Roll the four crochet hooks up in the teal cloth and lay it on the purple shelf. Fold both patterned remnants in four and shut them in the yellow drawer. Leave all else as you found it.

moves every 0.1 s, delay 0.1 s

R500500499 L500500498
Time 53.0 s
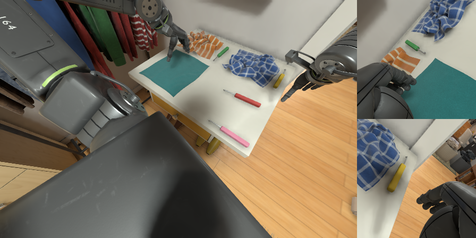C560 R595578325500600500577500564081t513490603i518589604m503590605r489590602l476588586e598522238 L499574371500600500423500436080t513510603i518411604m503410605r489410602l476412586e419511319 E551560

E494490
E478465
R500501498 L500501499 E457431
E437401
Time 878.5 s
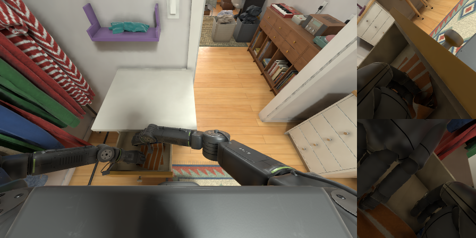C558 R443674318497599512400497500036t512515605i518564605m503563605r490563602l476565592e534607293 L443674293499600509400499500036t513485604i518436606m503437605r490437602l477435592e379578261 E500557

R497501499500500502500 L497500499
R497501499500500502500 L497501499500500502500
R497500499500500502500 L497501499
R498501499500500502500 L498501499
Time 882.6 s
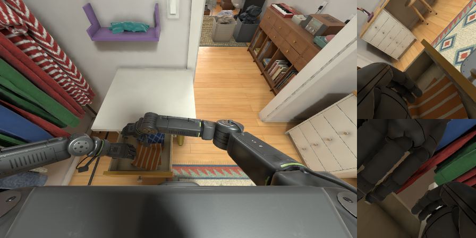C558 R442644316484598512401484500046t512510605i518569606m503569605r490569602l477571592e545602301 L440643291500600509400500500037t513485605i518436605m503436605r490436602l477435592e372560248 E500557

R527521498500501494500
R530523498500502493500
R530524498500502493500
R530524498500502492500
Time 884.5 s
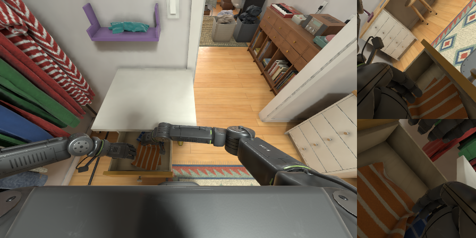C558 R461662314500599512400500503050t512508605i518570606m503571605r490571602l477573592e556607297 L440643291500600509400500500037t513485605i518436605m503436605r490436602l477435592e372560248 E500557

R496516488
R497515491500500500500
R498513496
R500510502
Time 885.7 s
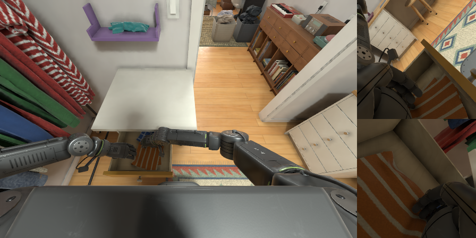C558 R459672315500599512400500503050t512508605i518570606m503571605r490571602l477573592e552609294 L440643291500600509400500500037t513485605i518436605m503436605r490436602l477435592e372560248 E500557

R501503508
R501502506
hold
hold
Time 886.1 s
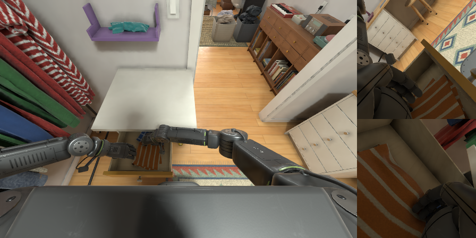C558 R459673318500599512400500503050t512508605i518570606m503571605r490571602l477573592e551608295 L440643291500600509400500500037t513485605i518436605m503436605r490436602l477435592e372560248 E500557

hold
hold
R501497500
R501493500
R502488500
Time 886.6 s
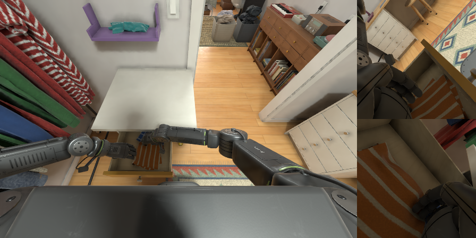C558 R459673318500599512400500503050t512508605i518570606m503571605r490571602l477573592e551608295 L440643291500600509400500500037t513485605i518436605m503436605r490436602l477435592e372560248 E500557

R502484499e506491508
R505479499
R508475498499502501500
R513469497499504503500
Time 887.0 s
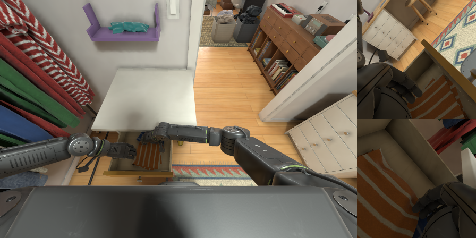C558 R460666318500599512400500503050t512508605i518570606m503571605r490571602l477573592e554606298 L440643291500600509400500500037t513485605i518436605m503436605r490436602l477435592e372560248 E500557

R519464496499506504500
R522460495499507505500
R524459495498507505500 L501501499500500500500
R526461496499508505500
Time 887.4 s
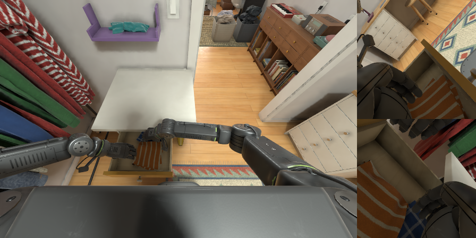C558 R466654317496599511401495511050t512508605i518570606m503571605r490571602l477573592e565604298 L440643291500600509400500500037t513485605i518436605m503436605r490436602l477435592e372560248 E500557

R530465496499509506500
R537472495501511508500
R543478495502512511500
R548482496503513512500
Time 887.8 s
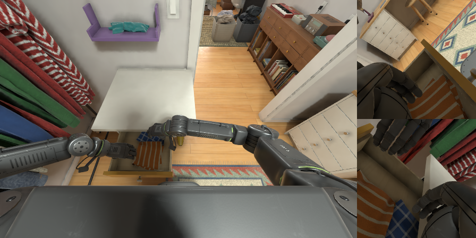C558 R474643316491599511403488520050t512508605i518570606m503571605r490571602l477573592e575603296 L440643291500600509400500500037t513485605i518436605m503436605r490436602l477435592e372560248 E500557

R549484496503514513500
R550484495503514512500
R549485495503514512500
R549485495503514512500
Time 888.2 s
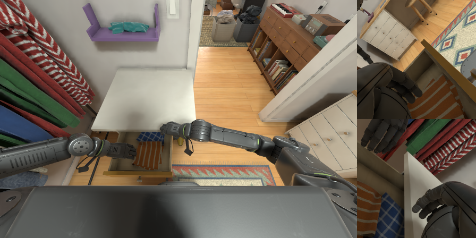C558 R490636316478596517410473535050t512508605i518570606m503571605r490571602l477573592e594604284 L440643291500600509400500500037t513485605i518436605m503436605r490436602l477435592e372560248 E500557

R549485496503514513500
R550485496503514513500
R549486495503514512500
R541488495503511510500
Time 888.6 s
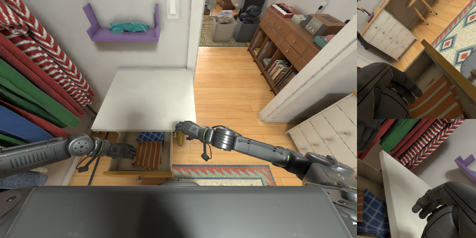C558 R507630315468591525422459548050t512508605i518570606m503571605r490571602l477573592e609599267 L440643291500600509400500500037t513485605i518436605m503436605r490436602l477435592e372560248 E500557

R531492496503508508500
R519496498502505505500
hold
hold
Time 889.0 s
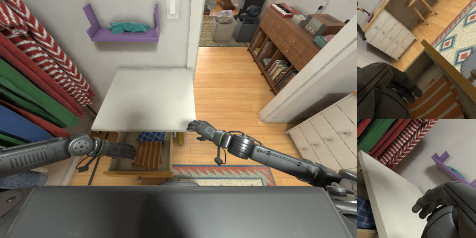C558 R518626314461587532433450555050t512508605i518570606m503571605r490571602l477573592e618593255 L440643291500600509400500500037t513485605i518436605m503436605r490436602l477435592e372560248 E500557

hold
R501501499
hold
L502500500500499499500t500503500i500497500m500497500r500497500l500497500
L504499501500497497500
L507499502500493494500t500502500i500498500
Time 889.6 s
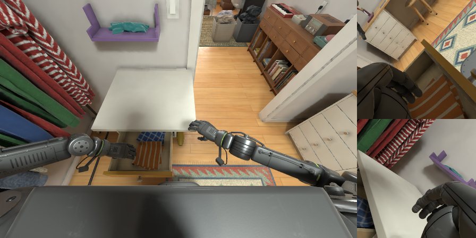C558 R519626314461586532433450555050t512508605i518570606m503571605r490571602l477573592e618593254 L440643291500600509400500499038t513486605i518435605m503436605r489436602l477434592e372560248 E500557

L510498502500490490500
L513498503501488488500
L514497503501487487500
L514497504501487487500
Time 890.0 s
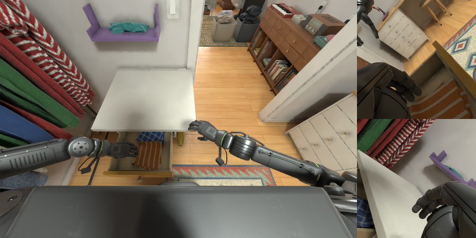C558 R519626314461586532433450555050t512508605i518570606m503571605r490571602l477573592e618593254 L444642293511599510402512487042t513488605i518434605m503433605r489433602l477432592e372560247 E500557

L514497504501487487500
L514497504501487487500
L514497503501487487500
L513498503500488489500
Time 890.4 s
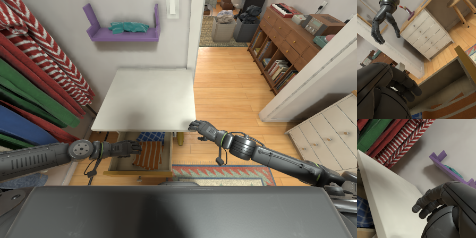C558 R519626314461586532433450555050t512508605i518570606m503571605r490571602l477573592e618593254 L449641294523596513407526474042t513488605i518434605m503433605r489433602l477432592e372561247 E500557

L510500502500491492500
L507500501500493494500
L508500501500495494500e501507495
Re501499501 L508500500501495494500e501512486
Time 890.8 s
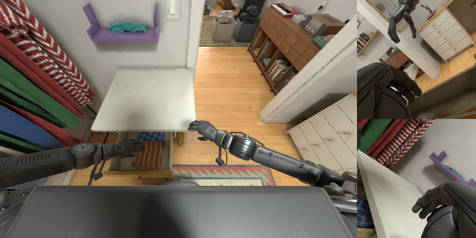C558 R519626314461586532433450555050t512508605i518570606m503571605r490571602l477573592e618593254 L452640296532593517414536464042t513488605i518434605m503433605r489433602l477432592e372562247 E500557

L506500498501494494500e502516479
L503500495503493494500e502516469
L501501493504491493500e504519460
L499503490505490493500e508522451
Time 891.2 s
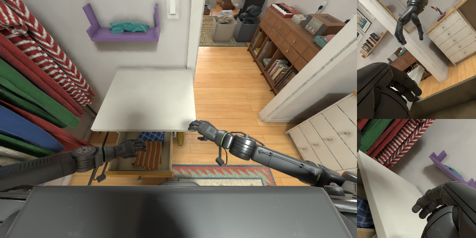C558 R519626314461586532433450555050t512508605i518570606m503571605r490571602l477573592e618593254 L455639295537591519419542459042t513488605i518434605m503433605r489433602l477432592e373568241 E500557

L498504486506488492500
L497504482507487491500
L497505479508486490500e534527423
L498505478508486490500e543525423
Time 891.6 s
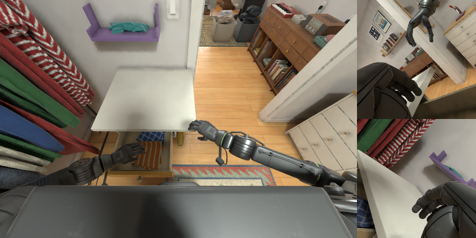C558 R519625314461587532433450555050t512508605i518570606m503571605r490571602l477573592e618593254 L455640292543585531429553453042t513488605i518434605m503433605r489433602l477432592e377577222 E500557

L499505478508487490500e552524427
L499505478508487490500e558520433
L499507478508487491500e564516439
L498509477508486492500e569513447
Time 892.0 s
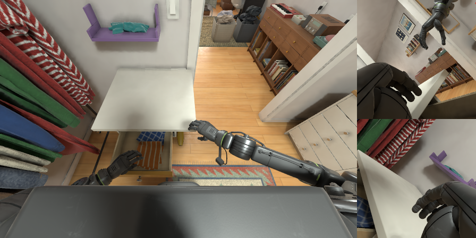C558 R519626314461586532433450555050t512508605i518570606m503571605r490571602l477573592e618593255 L454641285547576546445565448042t513488605i518434605m503433605r489433602l477432592e395586197 E500557

L497513476507485494500e572510455
L496516476507484495500e574508463
L496518476507484495500e574507472
L496519476507484495500e570505480
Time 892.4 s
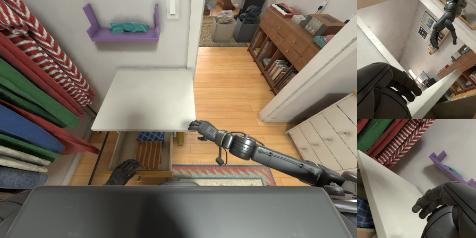C558 R519625314461586532433450555050t512508605i518570606m503571605r490571602l477573592e618593255 L453644277543567561460574446042t513488605i518434605m503433605r489433602l477432592e420590180 E500557

L496519475507484495500
L497517477506484496500
L497514481505487497500
L498511487504491498500
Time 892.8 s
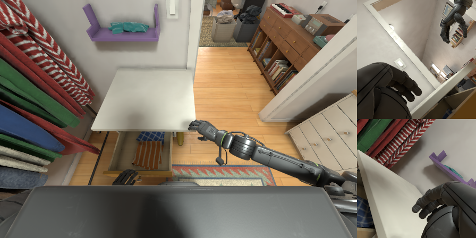C558 R518625315461586532433450555050t512508605i518570606m503571605r490571602l477573592e618593255 L451650268532558575477581447042t513488605i518434605m503433605r489433602l477432592e445593176 E500557

L498507493502495499500
L499504497
hold
hold
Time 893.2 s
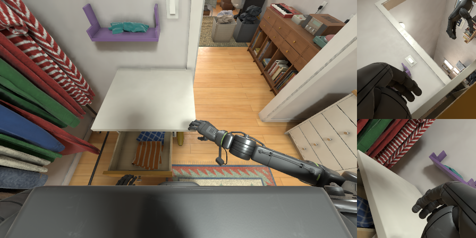C558 R518625314461586532433450555050t512508605i518570606m503571605r490571602l477573592e618593255 L450652266528556578481583448042t513488605i518434605m503433605r489433602l477432592e448593176 E500557

hold
hold
hold
L499502501
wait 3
L500505499500498500500e499498499
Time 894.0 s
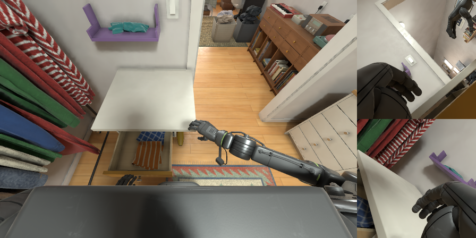C558 R519625314461586532433450555050t512508605i518570606m503571605r490571602l477573592e618593255 L450652266528556578481583448042t513488605i518434605m503433605r489433602l477432592e448593176 E500557

L500510498501496499500e501501501
L500517497502493499500e503505503
L501521496502491499500e505508505
L501524496502490499500e504509506
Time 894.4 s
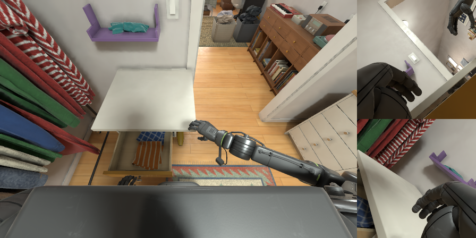C558 R519625314461586532433450555050t512508605i518570606m503571605r490571602l477573592e618593255 L450656265524554580484584448042t513488605i518434605m503433605r489433602l477432592e449595177 E500557

L501523497502491500500e501510507
L500523498502493500500e498510508
L500521499502494500500e500511508
L500521500502495500500
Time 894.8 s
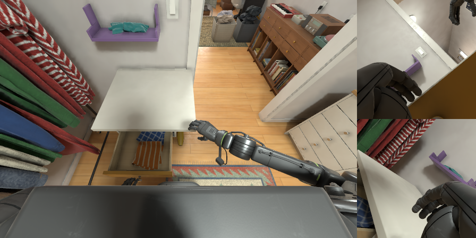C558 R519626314461586532433450555050t512508605i518570606m503571605r490571602l477573592e618593255 L450664265515551584491586449042t513488605i518434605m503433605r489433602l477432592e449600181 E500557

L501519501502495500500
L501515504502496500500
L500510506501497500500
L500507508501498499500
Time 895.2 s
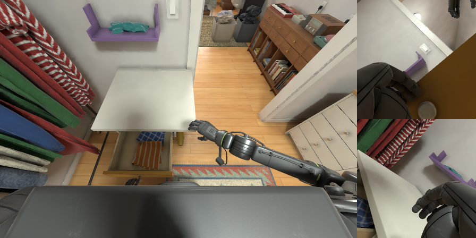C558 R518625314461586532433450555050t512508605i518570606m503571605r490571602l477573592e618593255 L450669266511549586493587451042t513488605i518434605m503433605r489433602l477432592e451605185 E500557

L500506508501498499500
L500505508501498500500
L500504506
L500503503500499500500
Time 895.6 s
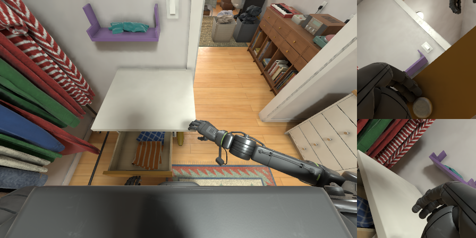C558 R519625314461586532433450555050t512508605i518570606m503571605r490571602l477573592e618593255 L450670268509548587495588452042t513488605i518434605m503433605r489433602l477432592e452607186 E500557

hold
hold
L499501500
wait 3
Lt500496500i500503500m500502500r500503500l500501500
Lt500491500i500509500m500508500r500508500l500506500
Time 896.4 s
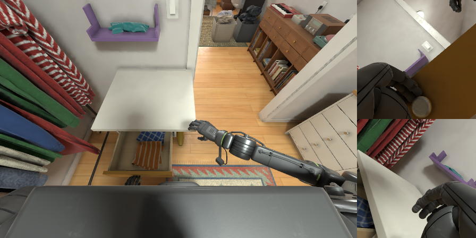C558 R518625314461586532433450555050t512508605i518570606m503571605r490571602l477573592e618593255 L450670269509548587495588452041t513488605i518434605m503433605r489433602l477432592e453607187 E500557

Lt500487500i500512500m500511500r500512500l500510500
Lt500489500i500512500m500511500r500512500l500510499
Lt500496500i500506500m500505500r500505500l500509499
Lt500497500i500500499m500505500r500503500
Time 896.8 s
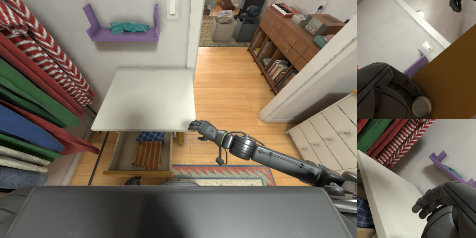C558 R518625314461586532433450555050t512508605i518570606m503571605r490571602l477573592e618593255 L450670269509548587495588452019t513476605i518443606m503445605r489446602l477442592e453607187 E500557

Lt501486496i499511497m500502499r500504500l500506500
Lt503472487i499519493m500506497
Lt504470484i499521492m500507496
Lt503479491i499516494m500504498
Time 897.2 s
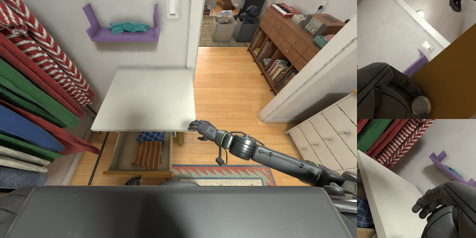C558 R518625314461586532433450555050t512508605i518570606m503571605r490571602l477573592e618593255 L450671269509548587495587452014t512473604i518444606m503447604r489450602l477449591e453607187 E500557

Lt503481493i499516495
Lt503481492
Lt503481492i499515495m501502499
Lt502483494i499514496
Lt502484494i499513496m500502500
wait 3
L500501504t502485495m501501499
L500501510
L500501518
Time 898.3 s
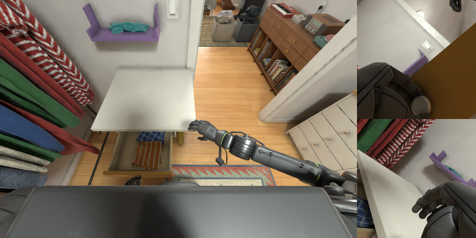C558 R519625314461586532433450555050t512508605i518570606m503571605r490571602l477573592e618593255 L450671269509548587495588452014t513473604i519445606m503448604r489450602l477449591e453607187 E500557

L500501525e498506506
L500501529t502483494e497507508
L500501530t502481493i498513495m500502499e496508509
L501501530t502479492i498515495m500504499r500502500l500501500e497508510
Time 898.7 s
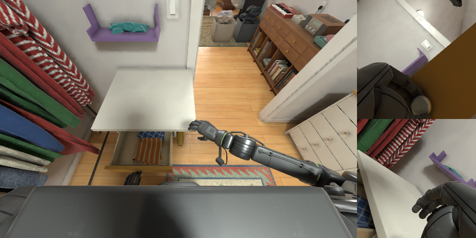C558 R518625315461586532433450555050t512508605i518570606m503571605r490571602l477573592e618593255 L450671277509548587495588452015t513474604i519445606m504447604r489450602l477449591e452610190 E500557

L500501530t503479492i499516495e498509510
L500500530t503478492e498509511
L500500530i499516495e498509511
L500501530t503479492i498515495e498509513
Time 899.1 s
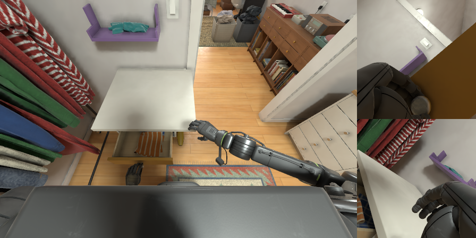C558 R519625314461586532433450555050t512508605i518570606m503571605r490571602l477573592e618593255 L450671287509548587495588452014t512474604i519446606m504448604r489452602l477450591e451614194 E500557

L500501530t503481493i499514495m500502499e498509513
L500501529t503483494i499513496e498509514
L500501529t502485495i499512496m500501500e498509514
L500501529i499511497e498509515
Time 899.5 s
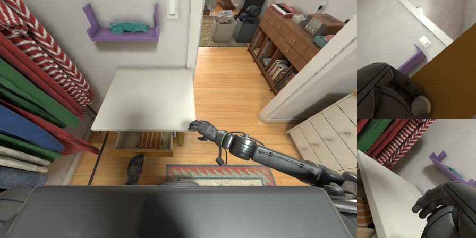C558 R519625314461586532433450555050t512508605i518570606m503571605r490571602l477573592e618593255 L450671299509548587495588452014t513474604i518446606m503448604r489452602l477450591e450618201 E500557

L500501530t502486496e498509516
L500501530t502487496m500501500e498509517
L500500530e498509517
L500501529i499510497e499509517
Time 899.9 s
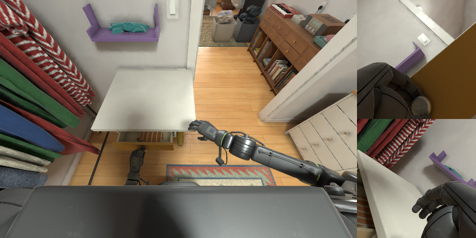C558 R519626314461586532433450555050t512508605i518570606m503571605r490571602l477573592e618593255 L450671309509548587495588452015t512474604i518445606m503448605r489452602l477450591e449622208 E500557

L500501529t502488496e499508518
L500501529e498508519
L500501527t502487496
L500501521t502486496i499511497
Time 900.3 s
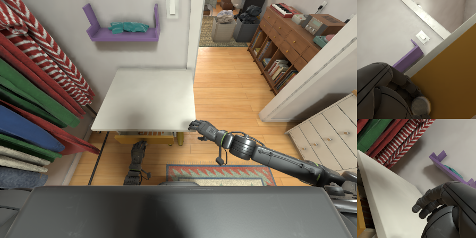C558 R518625314461586532433450555050t512508605i518570606m503571605r490571602l477573592e618593255 L450671319509548587495588452015t512475604i518446606m503448605r489452602l477450591e449625215 E500557

L500501515t502485495m500501499
L500501510
L500501508
L500501507
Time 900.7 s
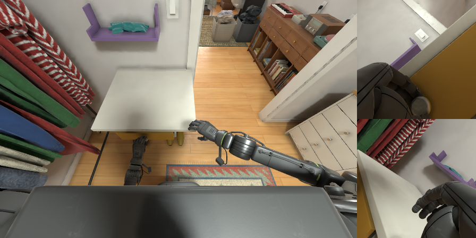C558 R518625314461586532433450555050t512508605i518570606m503571605r490571602l477573592e618593255 L450671324509548587495588452015t512474604i518446606m503448604r489452602l477450591e449626218 E500557

L500500507i500512496
L500500506t503484495i499515495m500503499
L500500503t503484495i499518494m501507497
L500500502t503483494i499520493m501508497
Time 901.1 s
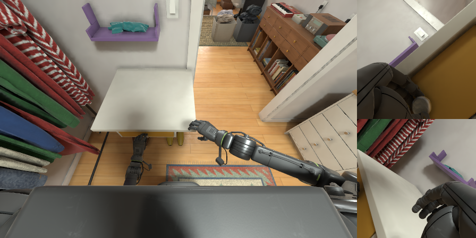C558 R519626314461587532433450555050t512508605i518570606m503571605r490571602l477573592e618593254 L450670327509549587495587452015t513471603i518443607m503445606r489452602l477450591e449627219 E500557

L500501503t502486495i499518494m501507497
L500501503t502489497i499515495m500505498
Lt502488496i499516495
Lt502484495m500505498
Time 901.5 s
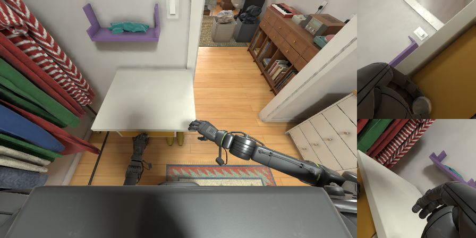C558 R519625314461586532433450555050t512508605i518570606m503571605r490571602l477573592e618593255 L450670329509549587495587451015t513473604i518444606m503446605r489452602l477450591e449627221 E500557

Lt503481494i499517494m501505498
Lt503479492i499519493m501506497
hold
hold
L500501502
L500501503
L500501504
L501501504
L501501504
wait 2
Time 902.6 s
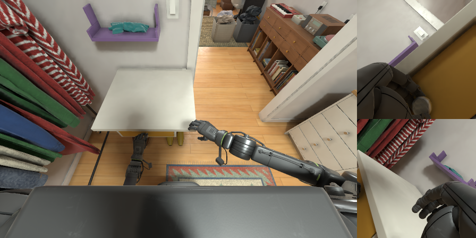C558 R519625315461586532433450555050t512508605i518570606m503571605r490571602l477573592e618593255 L450670329509549587495587451015t513474604i520445606m504448604r489452602l477450591e449627222 E500557

Lt503477492m500504499
hold
Lt503478492i497516494
Lt503480493i497514495m500502500
Lt503483494i498513495m500501499
Lt502491498i500507498m500501500
Lt501500500i501500500m500501500
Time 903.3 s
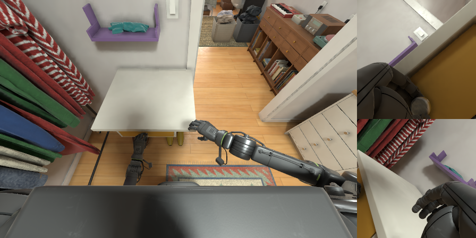C558 R518625314461586532433450555050t512508605i518570606m503571605r490571602l477573592e618593255 L450670330509548587495587452014t512475604i518446605m503449604r489452602l477450591e449627222 E500557

Lt501500500i501499500m500499500r500499500l500499500
Lt500501500i501498500m500498500r500498500l500498500
Lt500501500i500497500m500497500r500497500l500497500
Lt500502500i500497500m500497500r500496500l500496500
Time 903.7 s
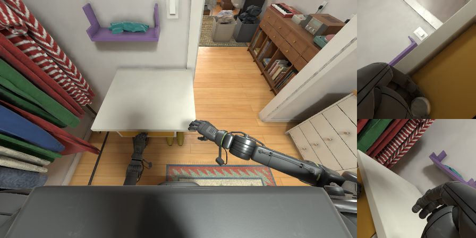C558 R519625314461586532433450555050t512508605i518570606m503571605r490571602l477573592e618593254 L450670330509548587495588452018t512477605i519445605m503448604r489451602l477449591e449627222 E500557

Lt500508499i500492500m500491500r500491500l499488500
Lt500513500i500488500m500486501r500482500l500484500
Lt500513500i499485500m500486501r500484500l500485500
Li499485500m500487501r500489500l501492500
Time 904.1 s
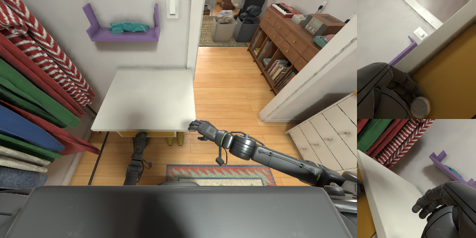C558 R519625314461586532433450555050t512508605i518570606m503571605r490571602l477573592e618593255 L450671329509548587495587452039t512488605i518437605m503437604r490436602l476433592e449627222 E500557

Li499486500m500488501r500491500l501497500
Li499487499m500489501r500492500l501497500
Li499488499m500490501
Li500488499m500491501r500494500l500498500
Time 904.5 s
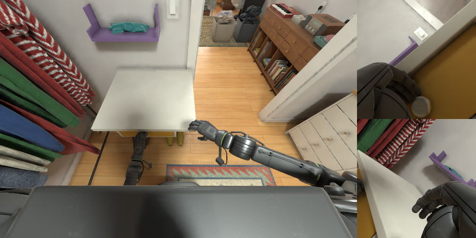C558 R519625315461586532433450555050t512508605i518570606m503571605r490571602l477573592e618593255 L450671329509548587495588452048t512492604i517431605m504432605r490431602l477428592e449627222 E500557

Lm500491501r500494500
L500500504
L500500503m500491501
hold
L500500503i501491500
L500500503i501492500m499492501
L500500502
Li501493500r499498500
Li501494500
